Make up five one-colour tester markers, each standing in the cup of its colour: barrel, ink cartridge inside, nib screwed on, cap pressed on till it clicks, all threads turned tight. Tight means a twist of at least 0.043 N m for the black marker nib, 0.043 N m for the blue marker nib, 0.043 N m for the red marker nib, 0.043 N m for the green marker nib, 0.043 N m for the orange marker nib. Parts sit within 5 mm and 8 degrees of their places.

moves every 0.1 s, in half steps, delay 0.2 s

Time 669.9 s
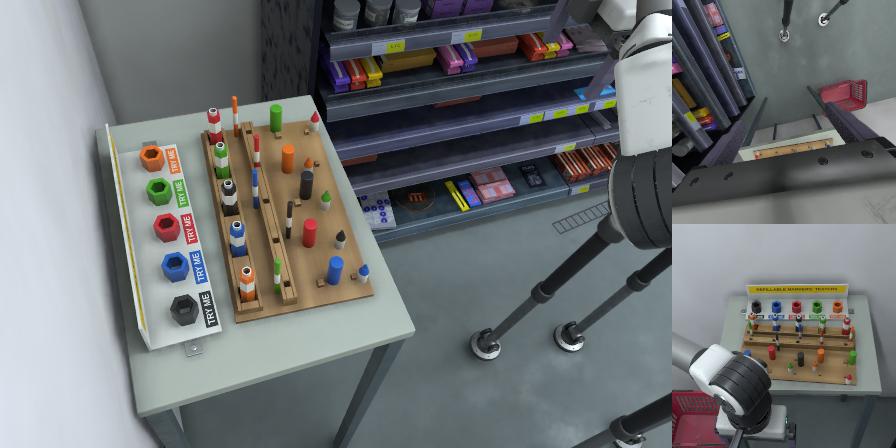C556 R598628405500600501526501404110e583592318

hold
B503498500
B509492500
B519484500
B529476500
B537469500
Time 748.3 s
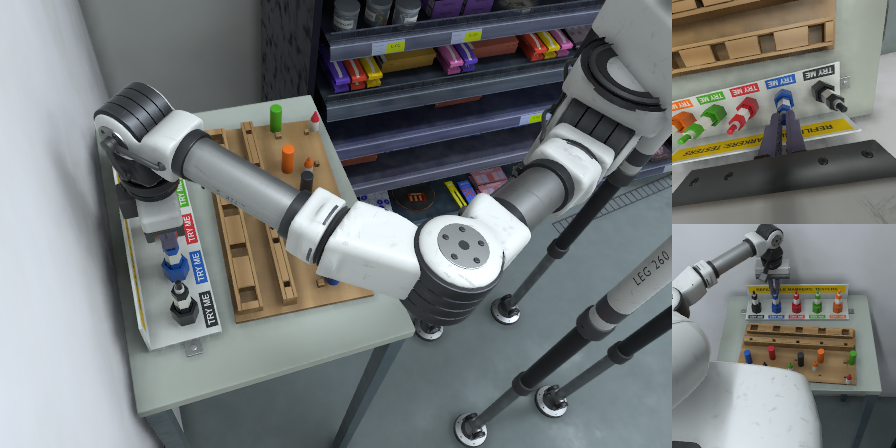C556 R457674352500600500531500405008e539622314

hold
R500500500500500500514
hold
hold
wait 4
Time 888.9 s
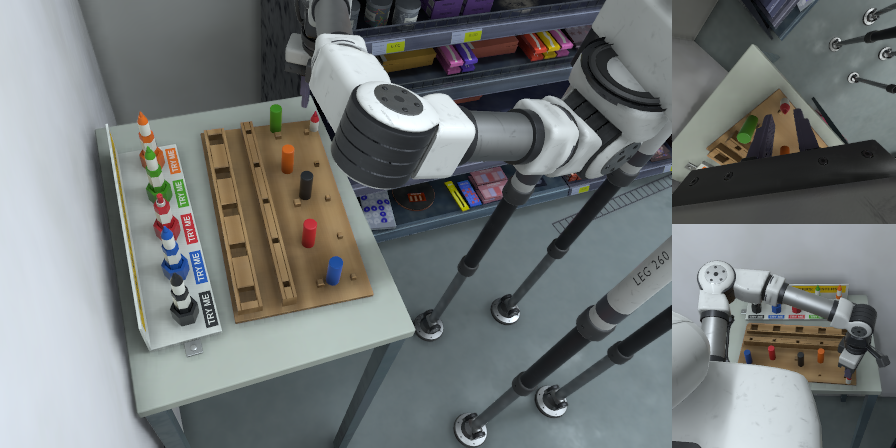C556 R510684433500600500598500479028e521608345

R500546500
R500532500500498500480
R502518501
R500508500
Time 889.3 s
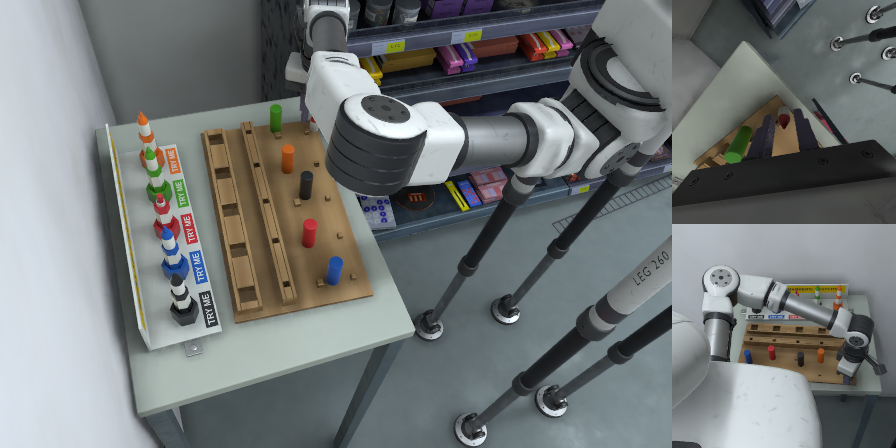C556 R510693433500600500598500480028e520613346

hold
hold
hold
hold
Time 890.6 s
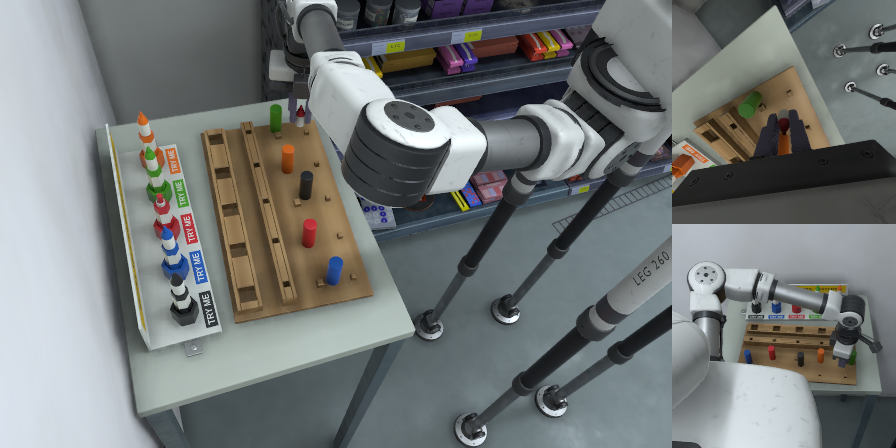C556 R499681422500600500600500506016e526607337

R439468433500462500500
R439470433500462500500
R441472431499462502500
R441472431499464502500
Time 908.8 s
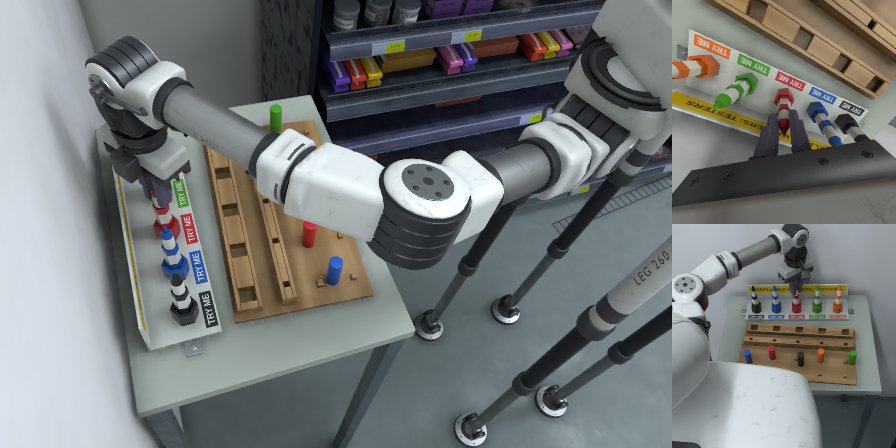C556 R450673370500600500568500426016e530616326

R500502500500616500500
R500502500500608500500
R499502502500568500500
R499502502500526500500
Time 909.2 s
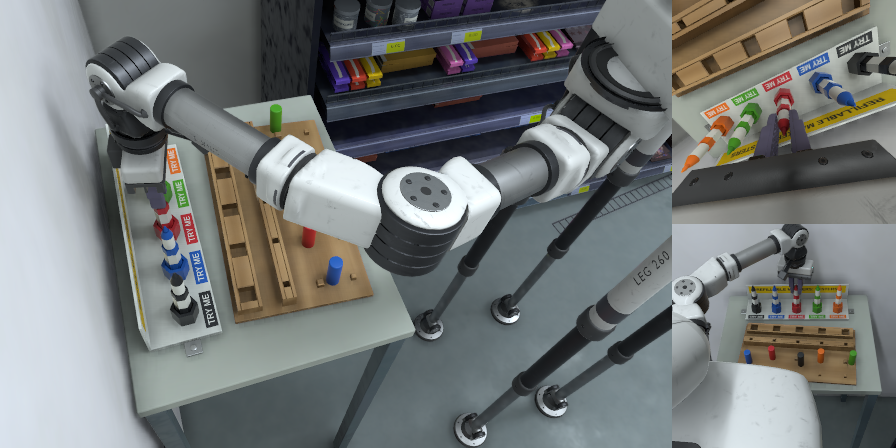C556 R450673370500600500490500400016e530618325

hold
hold
R498502499500496500510
R498502499500486500506
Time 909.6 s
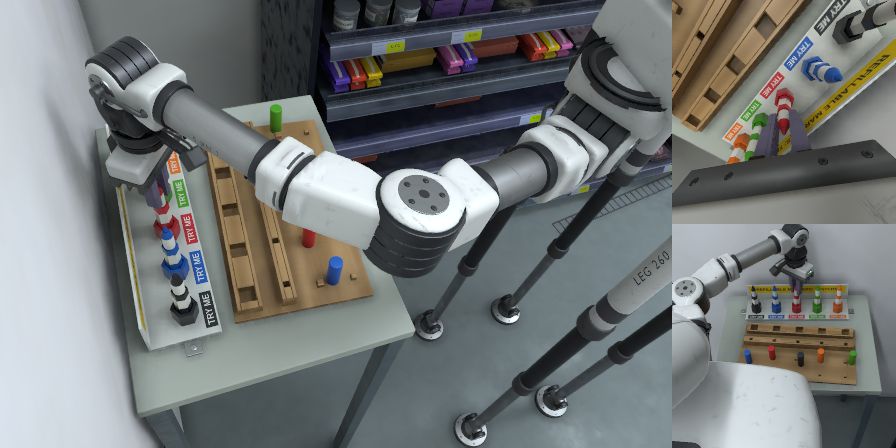C556 R450673370500600500470500405016e529619326

R500502500500450500500
R500502500499410502500
R500498500499390502500
R500498500500386500500
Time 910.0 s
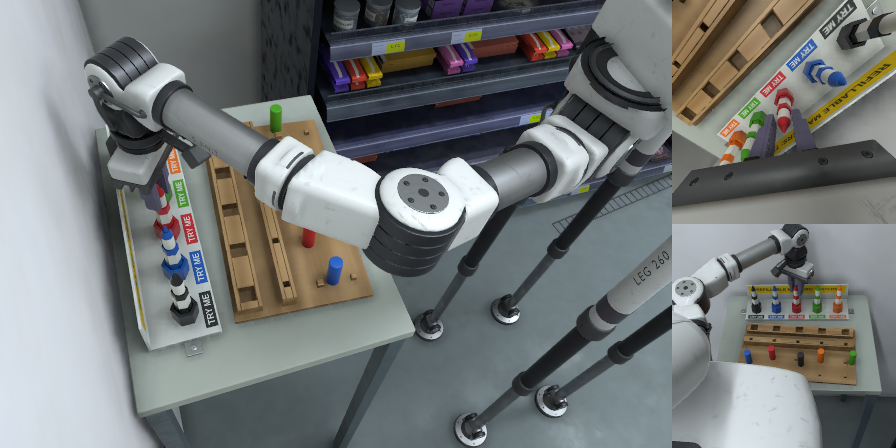C556 R450673370500600500495500400021e530618326

R500498500500384500500
R500500500500384500500
R501500498499384502500
R501500498499384502500
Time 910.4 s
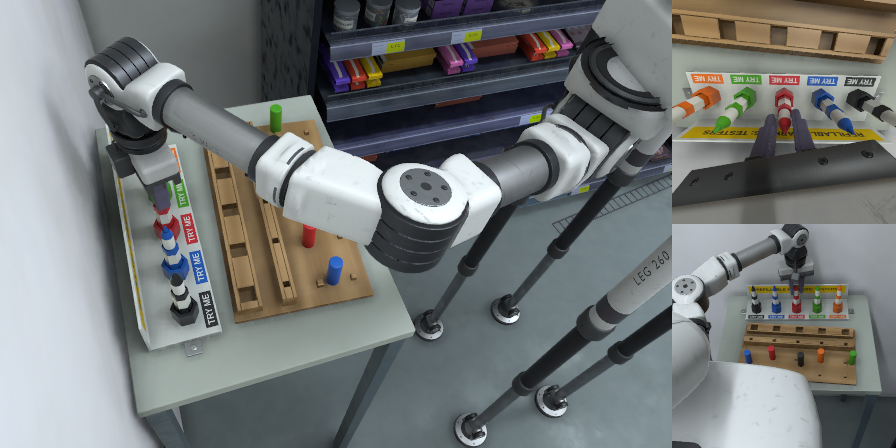C556 R450673370500600500570500429022e530616326

R500500500500386500500
R500500500500386500500
R500500500500384500500
R500500500500384500500e504476505
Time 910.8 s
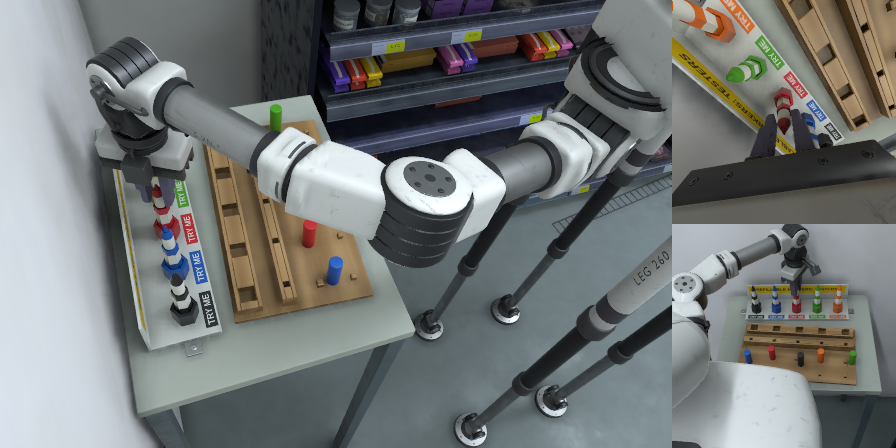C556 R450673369500600500600500504022e530613326

R500500500499384502500
R500498500499394502486
R500500500500434500500
R500500500500486500500
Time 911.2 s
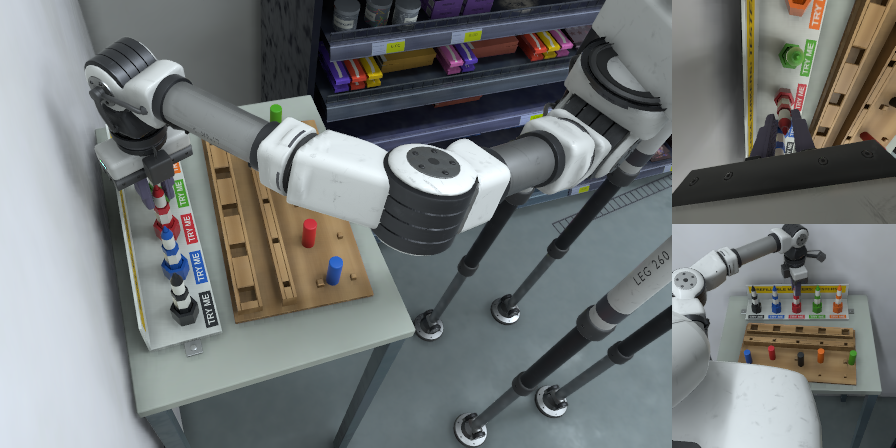C556 R450673370500600500564500577022e531609327

R500500500500546500500
R500500500500590500500
R500502500501612498500
R500500500501616498500
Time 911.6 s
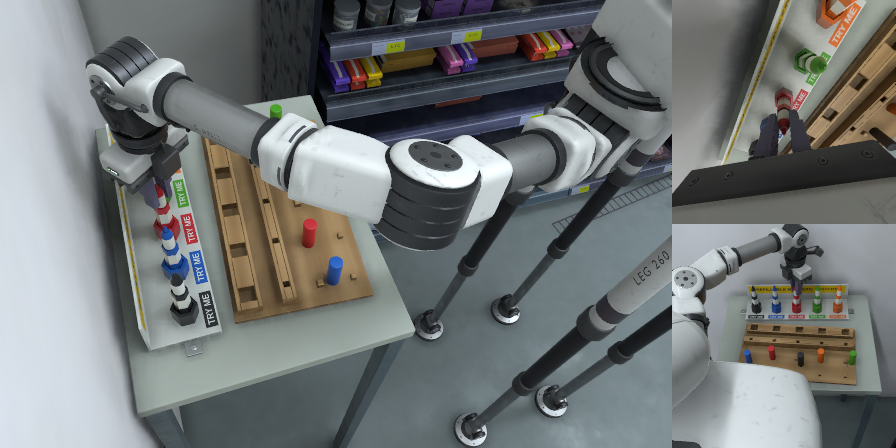C556 R450673370500600500567500574016e531610327

R500500500500616500500
R500500500500614500500
R500500500500614500500
R500500500501616498500
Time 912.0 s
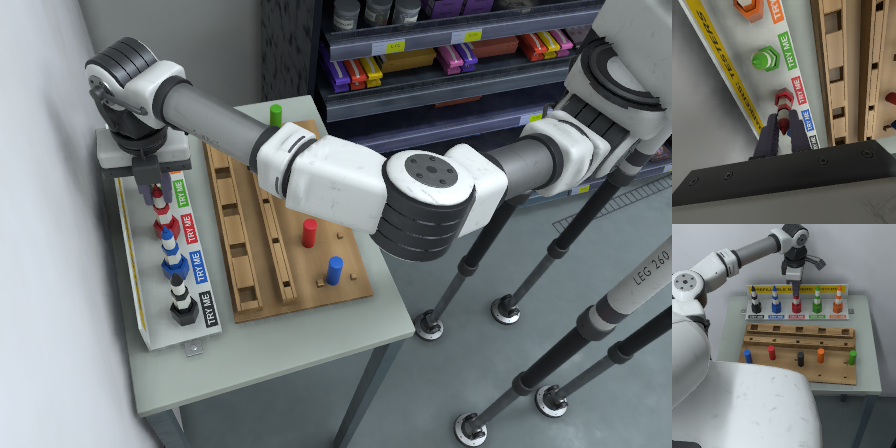C556 R450673370499600500600501500016e530613326

R500500500501616498500
R500502500500616500500
R500502500500616500500
R500500500500614500500
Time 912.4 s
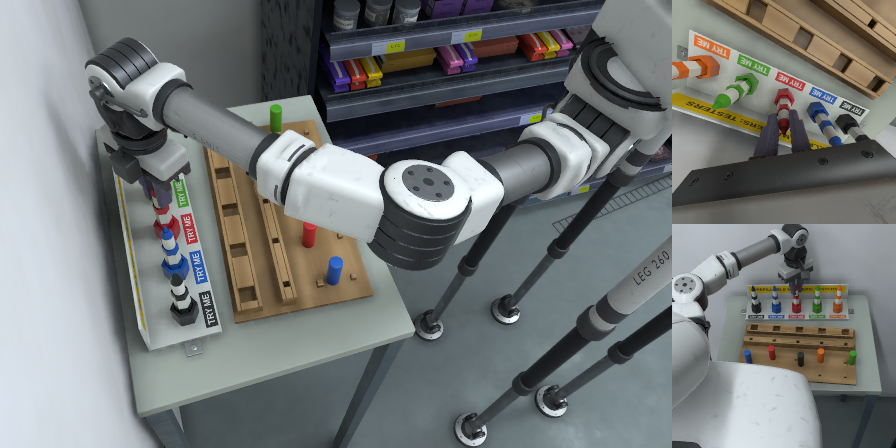C556 R450673370500600500567500426016e530616326

R500500500500614500500
R500500500500608500510
R500500500500566500506
R500500500500514500500
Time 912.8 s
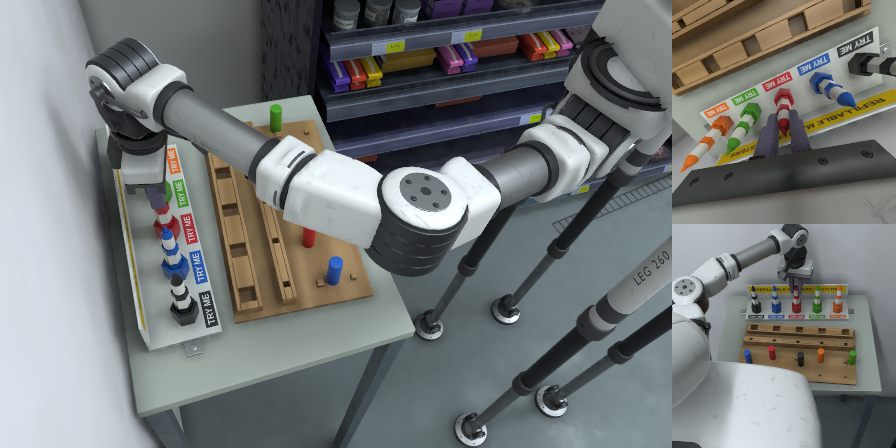C556 R450673370500600500491500400016e530618325

R500500500498454499500
R500500500497410500500
R500500500499388502500
R500500500500384500500
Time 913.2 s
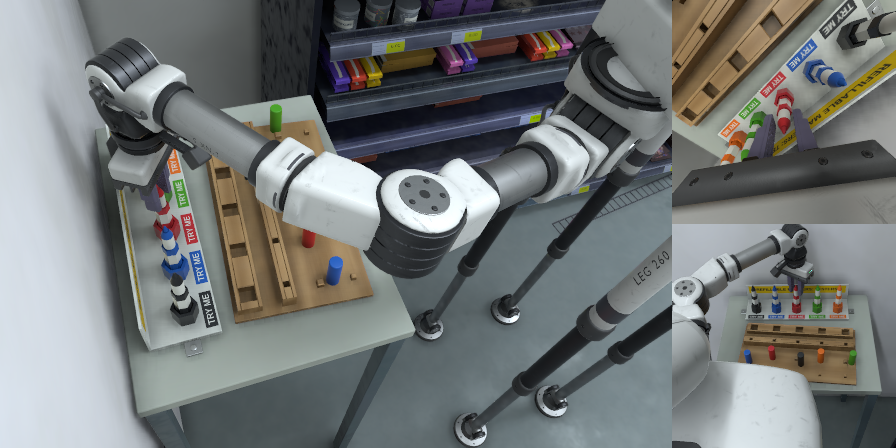C556 R450673370500600500494500400023e530618326

R498500499500384500500
R500500500500386500500
R500500500499386502500
R500500500499384502500
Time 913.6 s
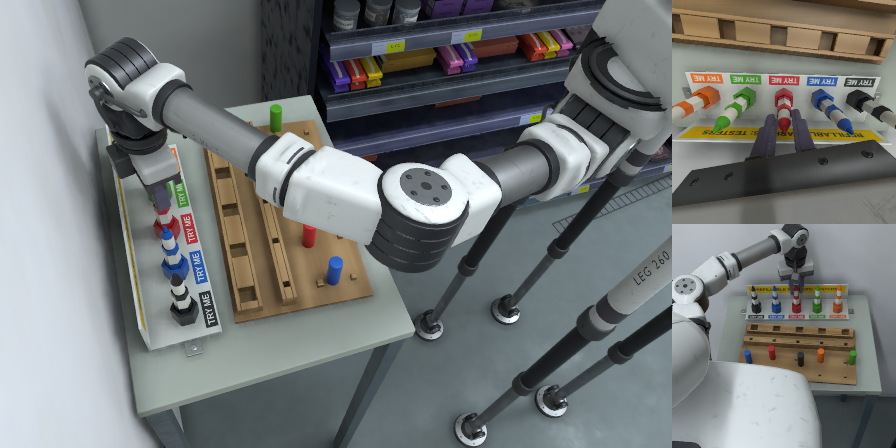C556 R450673370500600500570500429022e530616326

R500500500500384500500
R500500500500384500500
R500500500500386500500
R500500500499386502500
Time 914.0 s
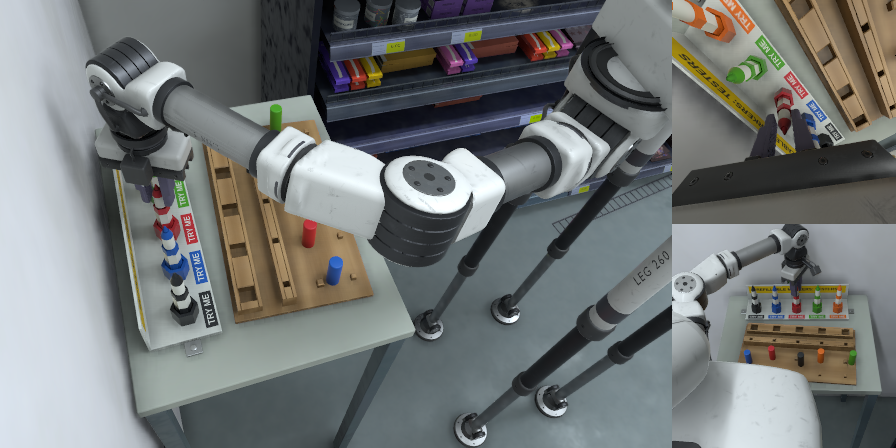C556 R450673369500600500600500505022e530613326

R501500498499384502500
R500500500500392500500
R500500500500432500500
R500500500500474500500
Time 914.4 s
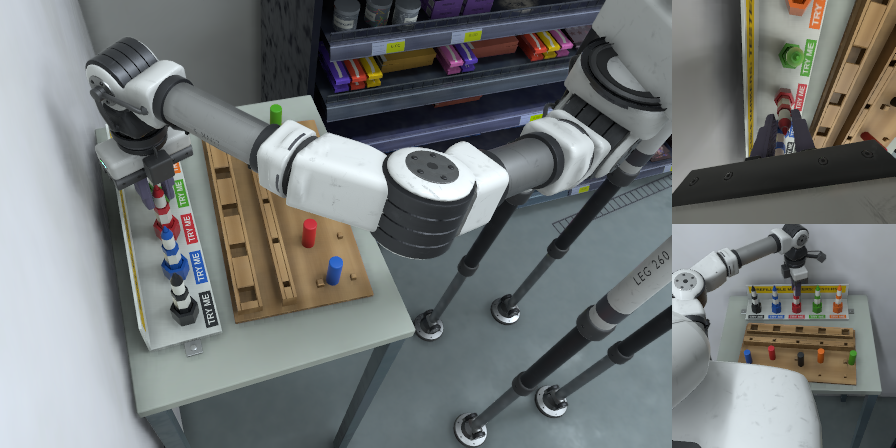C556 R450673370500600500564500577022e530610327

hold
hold
R500500500500504500486
R500500500500512500500
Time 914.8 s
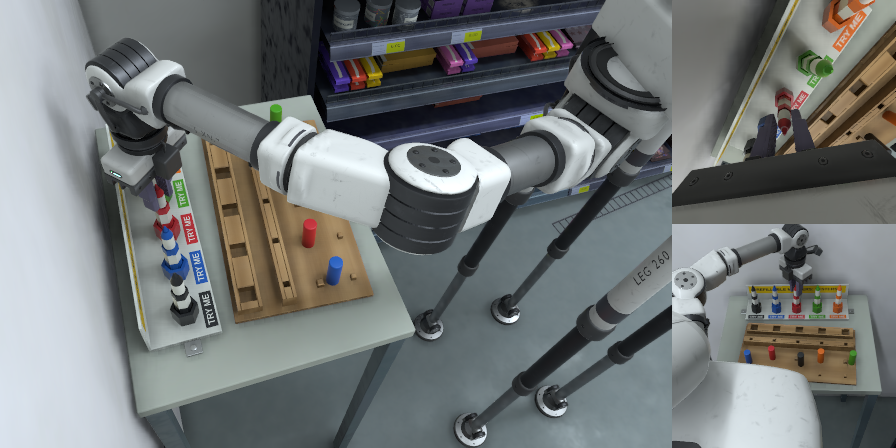C556 R450673369500600500547500589022e531610327

R500500500500550500500
R500500500500588500500
R500500500500608500500
R500500500500612500500
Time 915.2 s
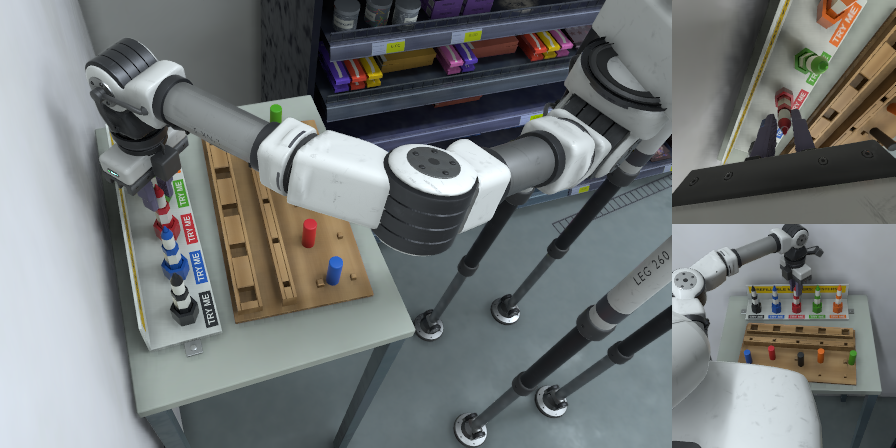C556 R450673369500600500567500574016e530611327

R500500500501612498500
R500500500501612498500
R500500500501612498500
R500500500500612500500
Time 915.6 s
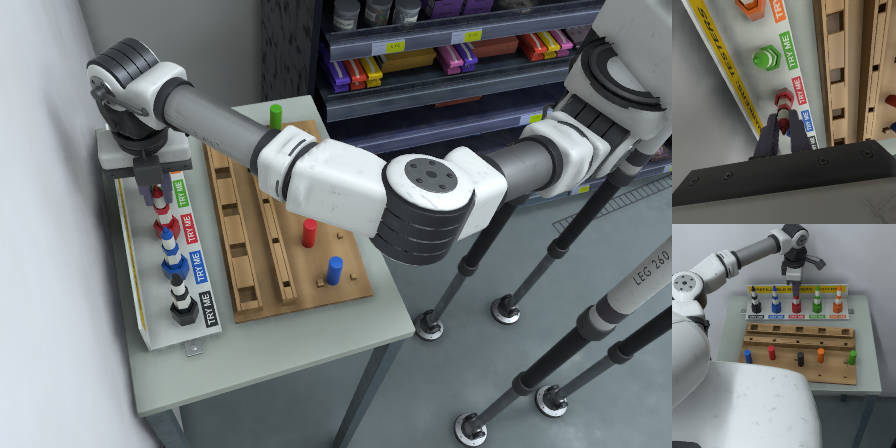C556 R450673369500600500600500503016e530614326

R500500500500612500500
R500500500500612500500
R500500500498612499500
R500500500498604499500
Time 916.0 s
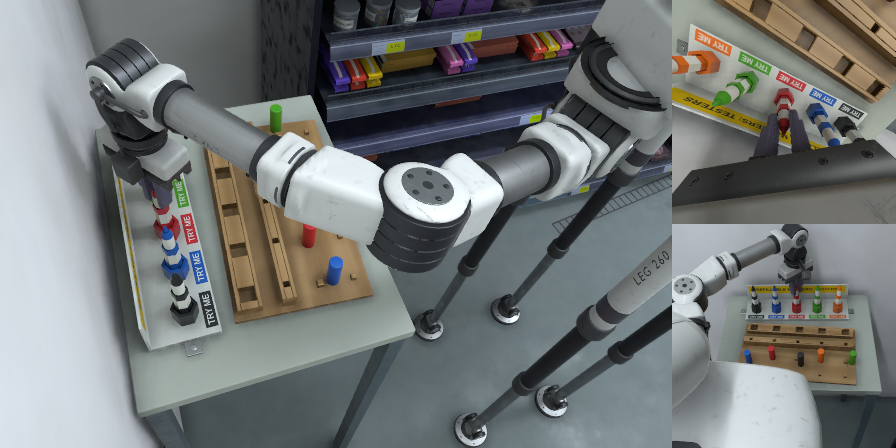C556 R450673370500600500571501430016e530617325

R500500500500568500500
hold
hold
hold
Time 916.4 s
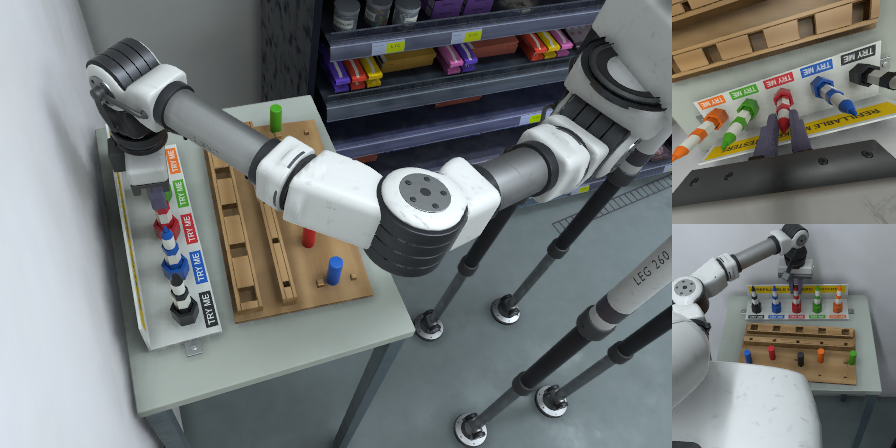C556 R450673370499600500519500402016e530618325

R500500500500500500512
hold
hold
hold
hold
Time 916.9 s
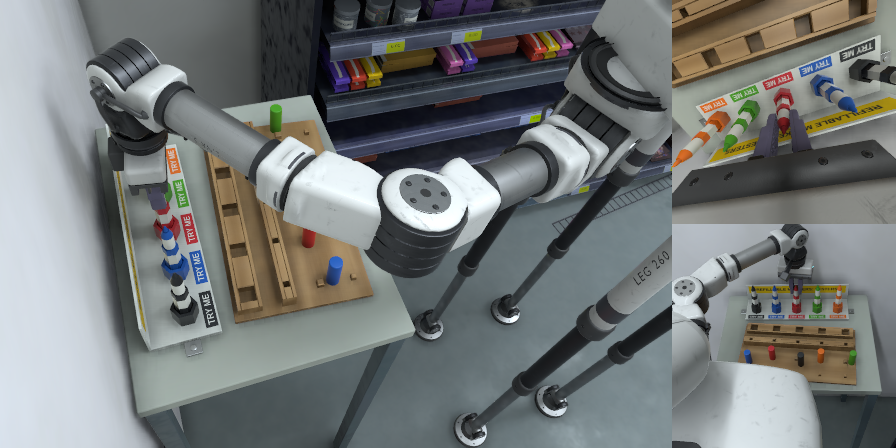C556 R450673370499600500519500402028e530618325

hold
R508490503498500499506
R520480509
R548478522500496500500
R575484533502494501500
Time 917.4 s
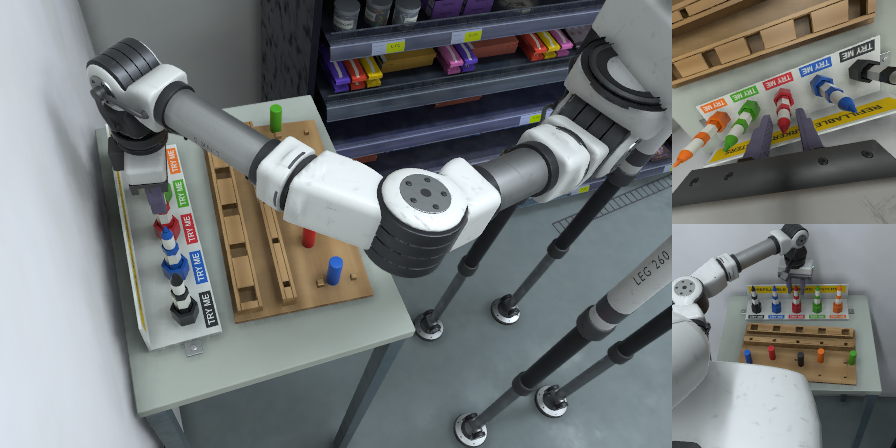C556 R451672370500600500519500402034e530617325

R592492540500494500500
R598500542501494498500
R599508543501494498500e533484470
R599512543501492498500
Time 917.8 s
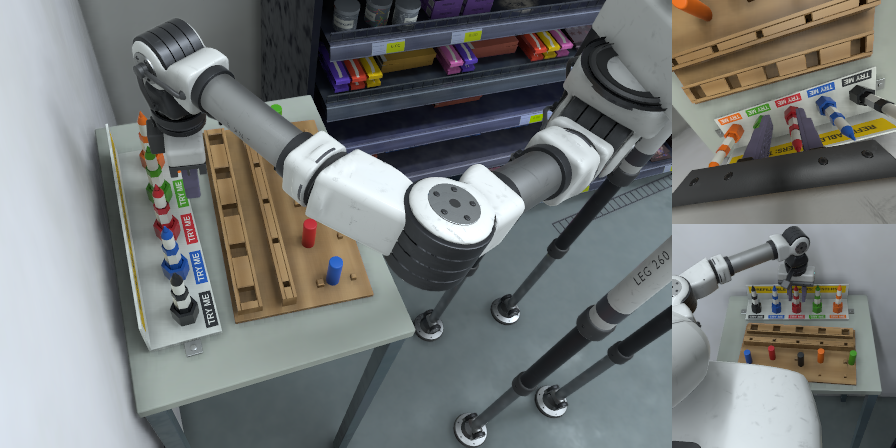C556 R467669377499600500522500403034e538614317

R598516545500492500500
R597522543500494500500
R593526541501494498500
R586530538501494498500
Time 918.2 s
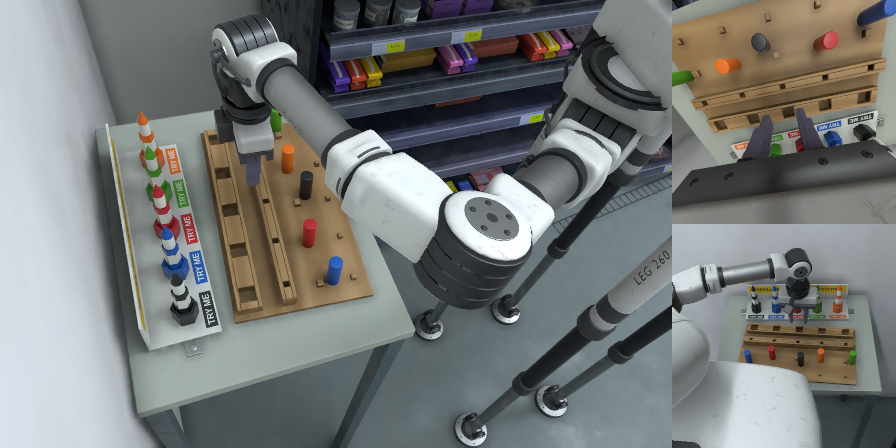C556 R488672386499600500527500404034e543611313

R564532528501496498500
R539530518
R517522507501498498500
R505512503
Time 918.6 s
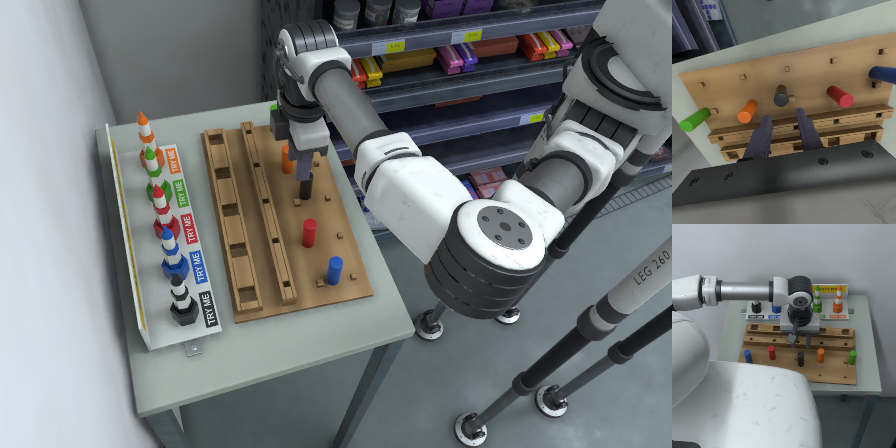C556 R504678392499600500531500405034e544612311

hold
hold
R500500500
hold
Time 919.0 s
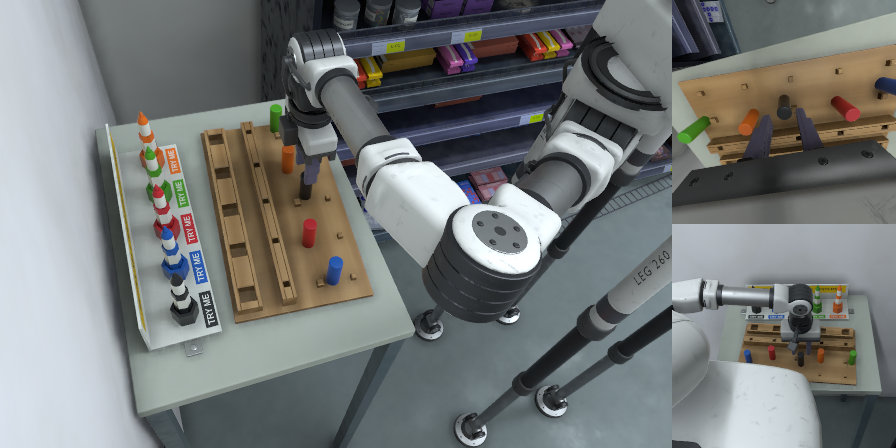C556 R505681393500600500531500405034e544613311

R500502500
R501508498
R503518500
R503532500
R502544501
R500540500
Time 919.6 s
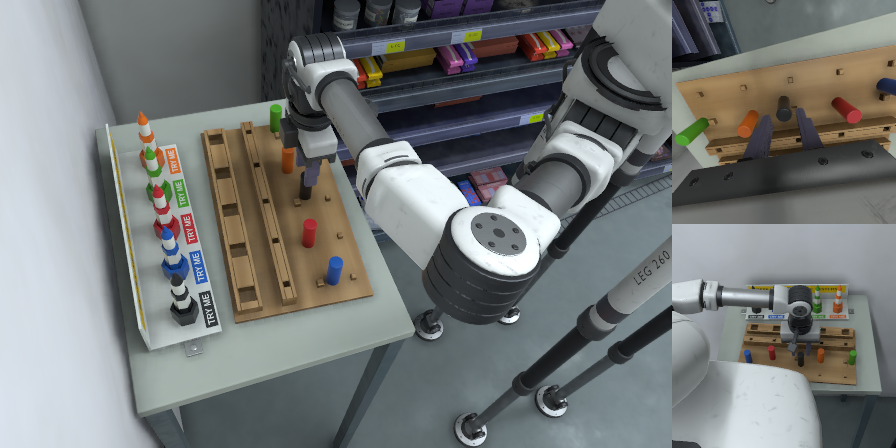C556 R506683393500600500531500405034e544615311

R500528500500500500478
R500514500
hold
hold
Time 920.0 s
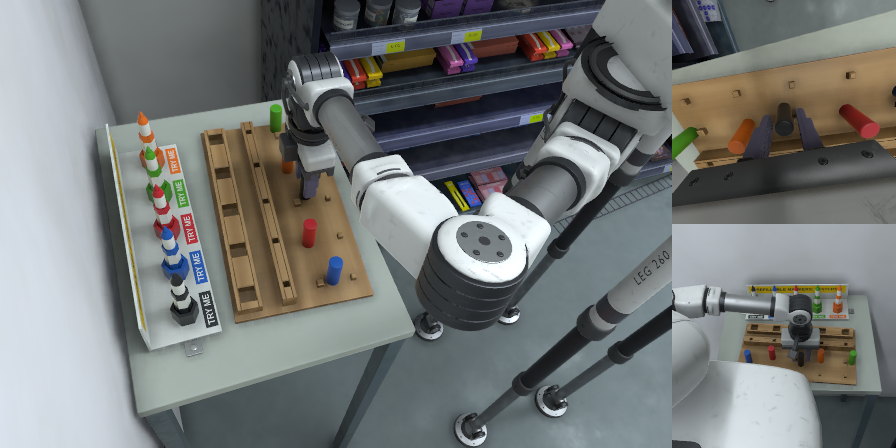C556 R506691393500600500531500405034e543618311

hold
hold
hold
R500486497
R496468492
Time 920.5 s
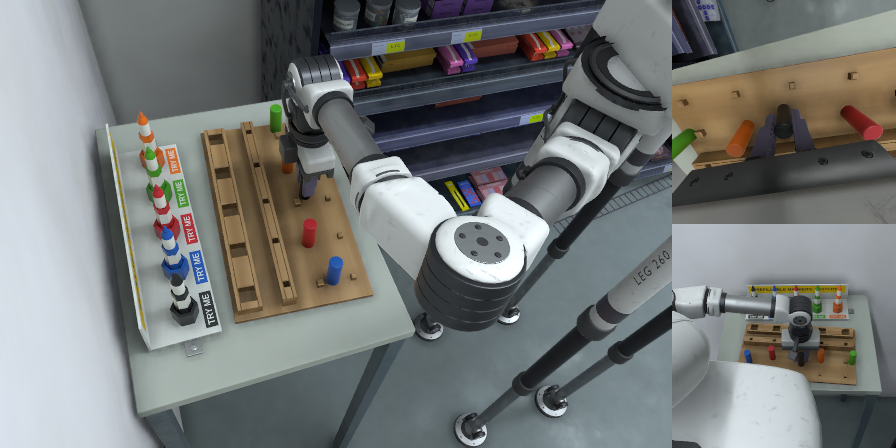C556 R506691393500600500531500405021e543618311

R481450475
R465440453
R453440435
R447442426
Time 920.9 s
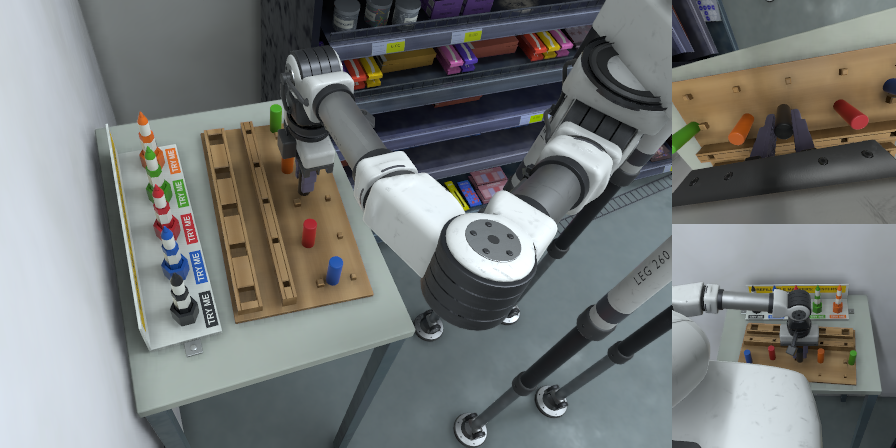C556 R503683389500600500531500405021e546614309

R445446422
R443450421
R443452418
R441454417
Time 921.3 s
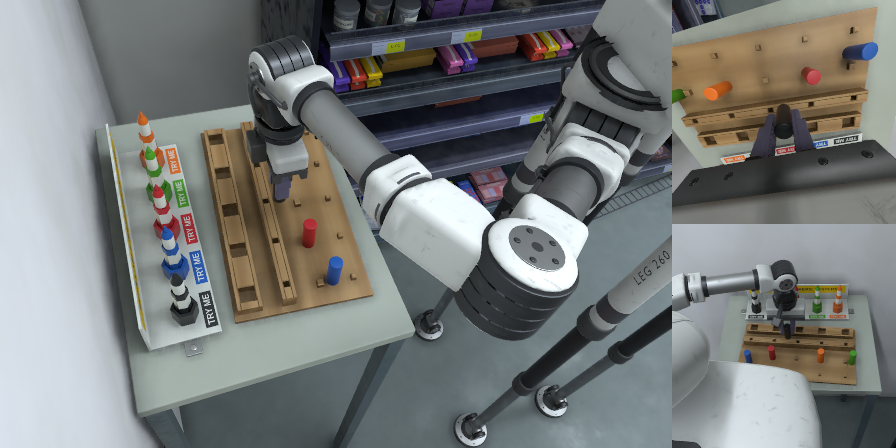C556 R492671374500600501531501405021e552611305

R440456419
R440458419
R441460417
R441464417
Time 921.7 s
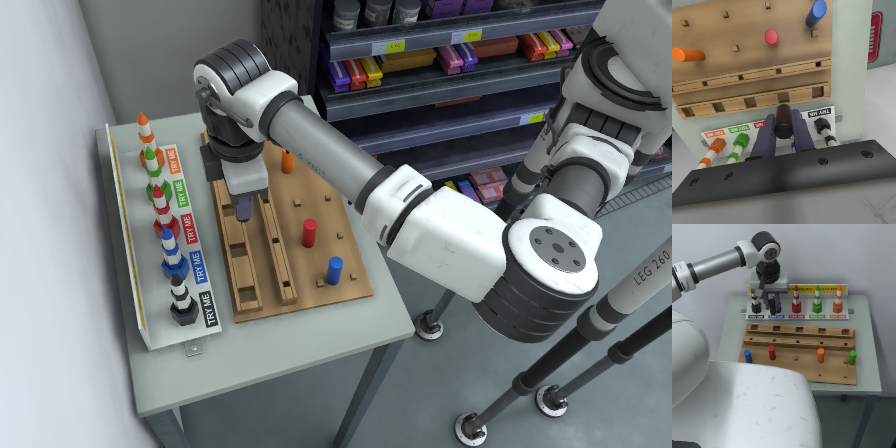C556 R479661357500600501531501405021e553609305

R441470420
R446478428
R462496449
R479512471
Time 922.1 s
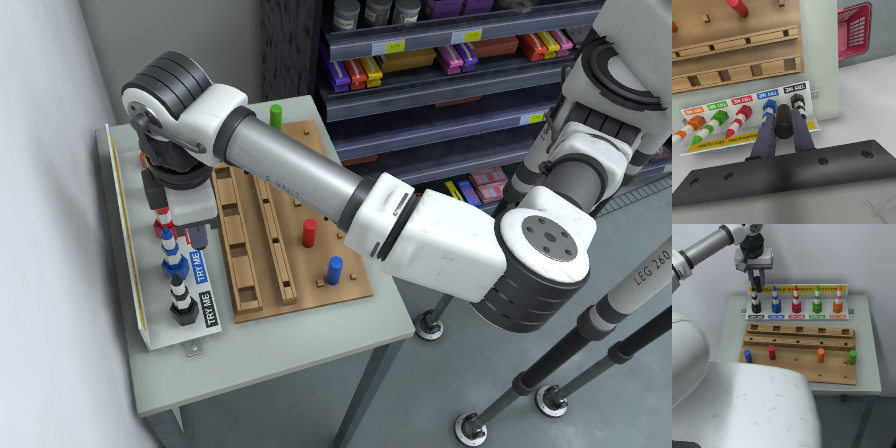C556 R466654339500600501531501405021e550608308

R491516489
hold
R500504503
hold
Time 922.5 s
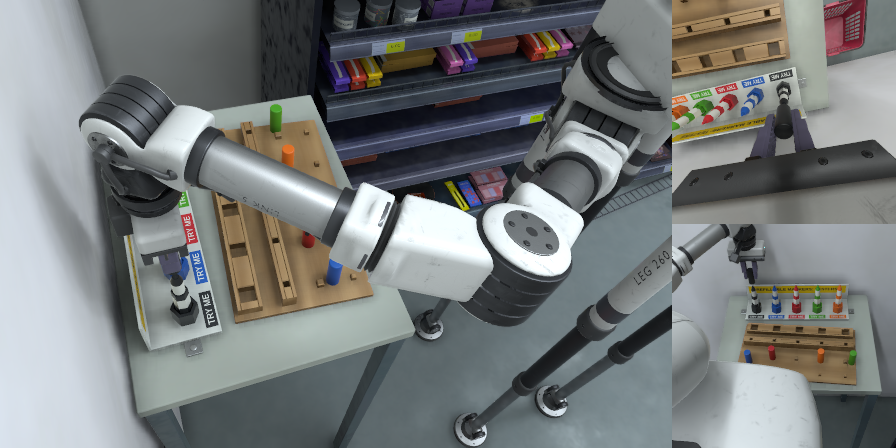C556 R462656334500600500531500405021e548609309

hold
hold
R500510500
R501522498
R500534497
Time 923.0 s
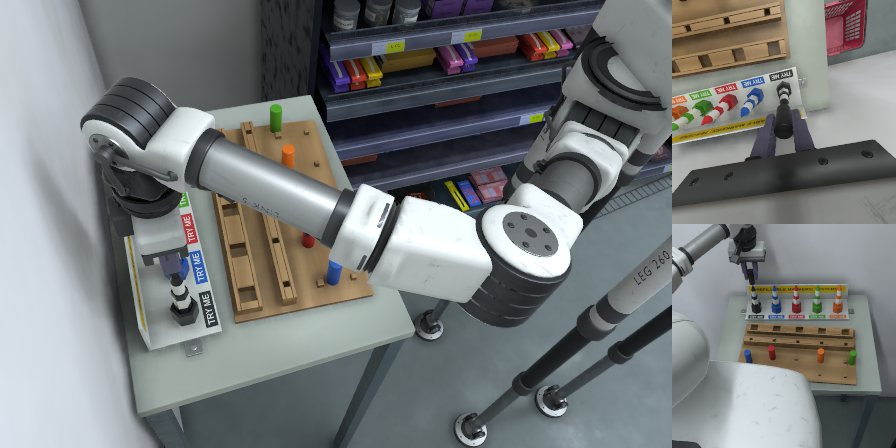C556 R462656334500600500531500405021e548610308

R498538499
R500538500
R502536501
R500532500
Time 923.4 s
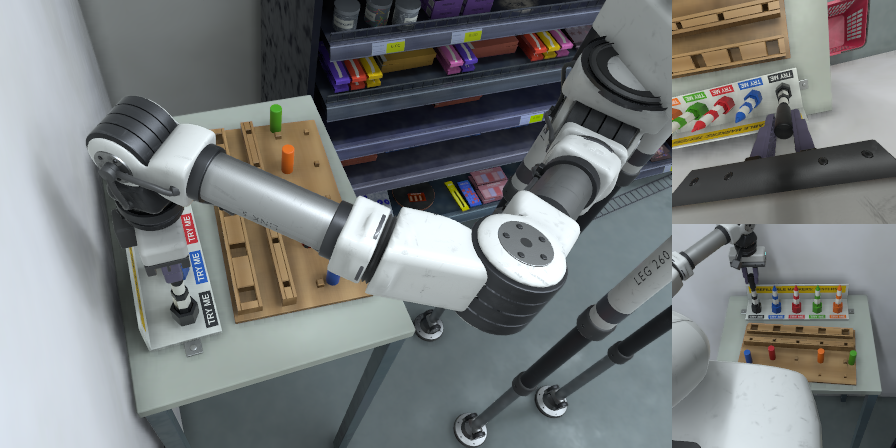C556 R462663334500600500531500405021e548613307

R500530500
R500526500
R500520500
R500520500
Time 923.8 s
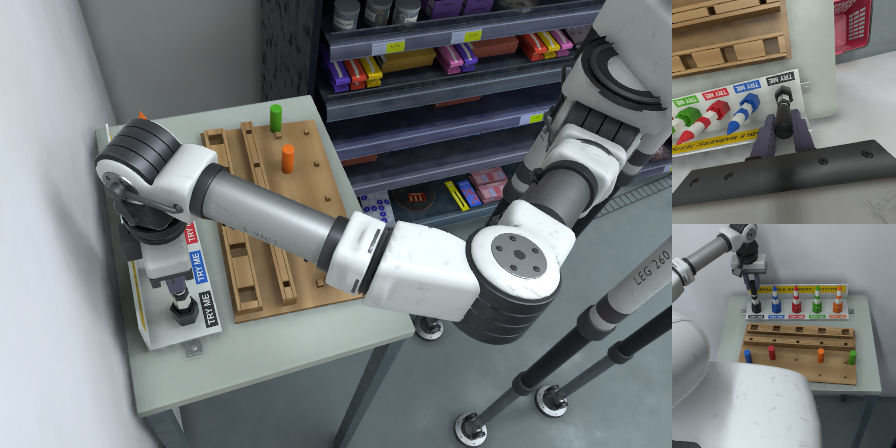C556 R462670334500600500531500405021e549616307

R500524500
R500526500
hold
hold
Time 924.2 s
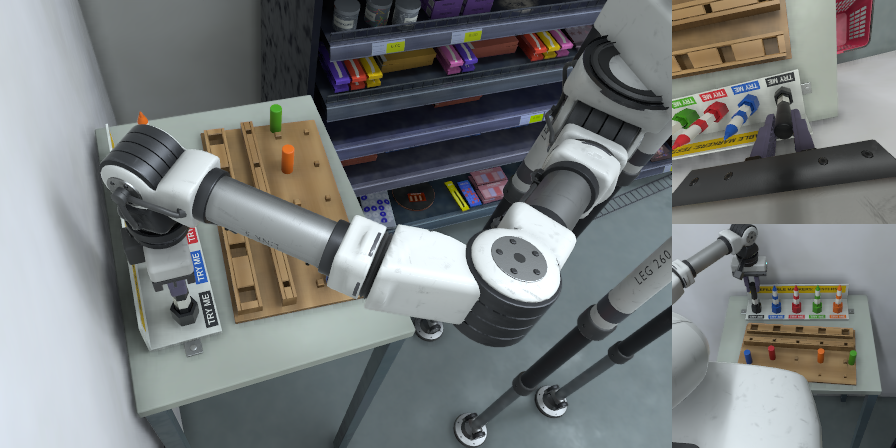C556 R462670334499600500531500405021e549617306

R498514499501500498513
R500504500
R500502500
hold
hold
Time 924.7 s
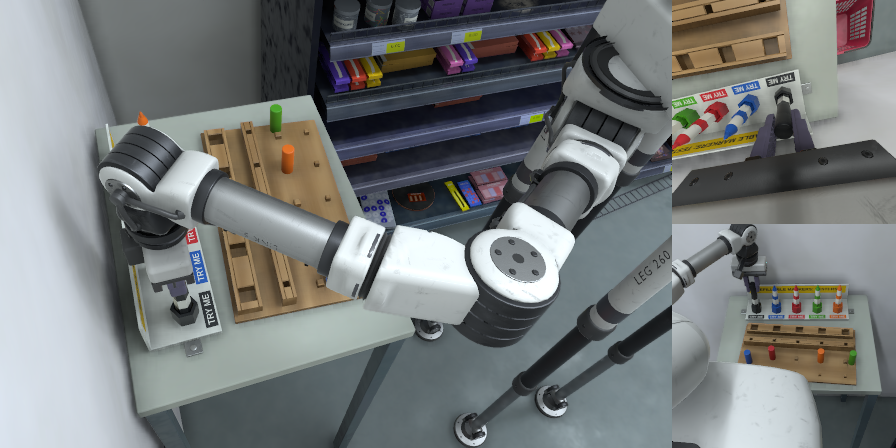C556 R462670334500600500531500405021e549617306

hold
hold
hold
R500484500
R503464502
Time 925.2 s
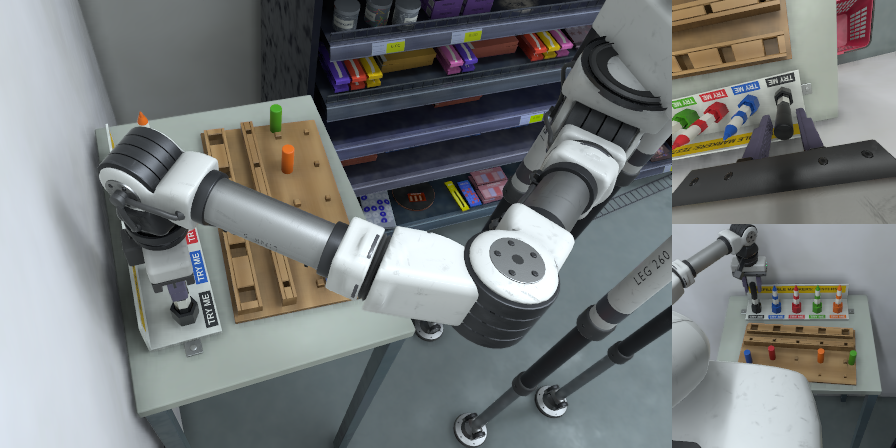C556 R462671334500600500531500405034e549617306

R515436506
R534422511
R561432521
R586458527
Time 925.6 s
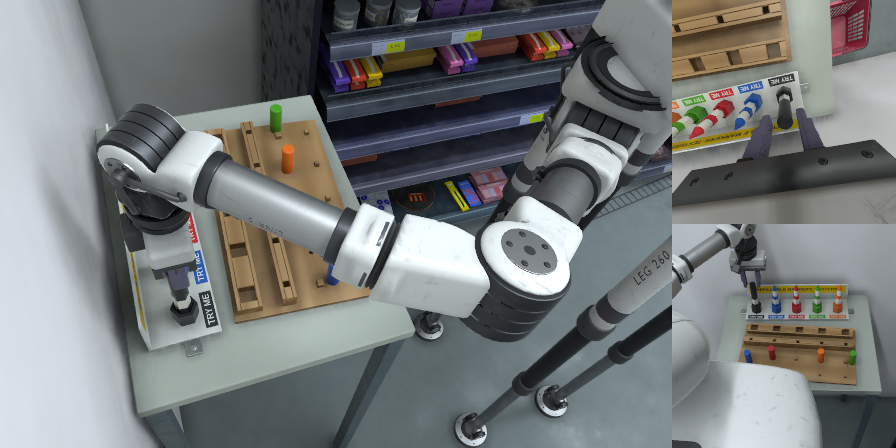C556 R465659335500600500531501405034e551611306

R599492530
R600518531
R599538533
R596548533
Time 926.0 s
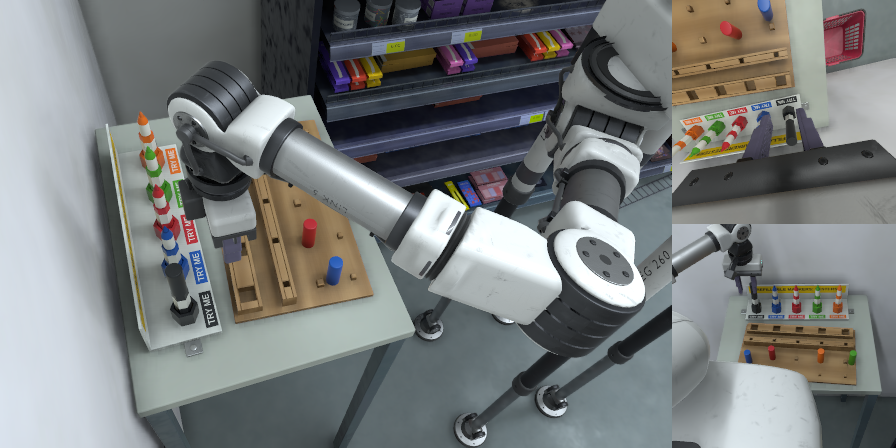C556 R485655341499600500531500405034e565607299

R593556531
R590562529
R584568527
R575568526
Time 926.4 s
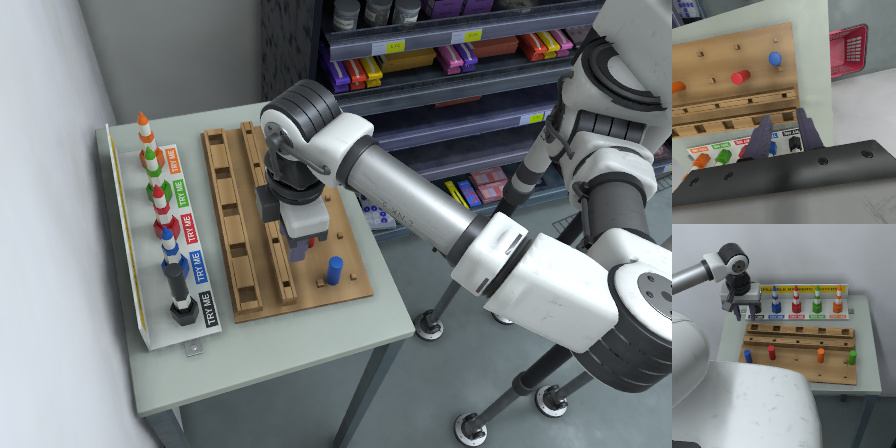C556 R505666347499600500531500405034e578611293

R555560519
R534548511
R514528505
R503512502
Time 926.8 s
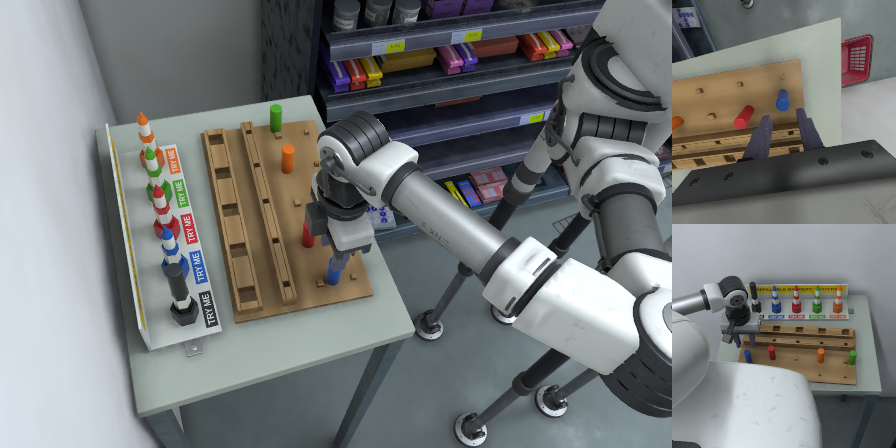C556 R517679351500600500531500405034e584617290

R500504500
R500502500
hold
hold
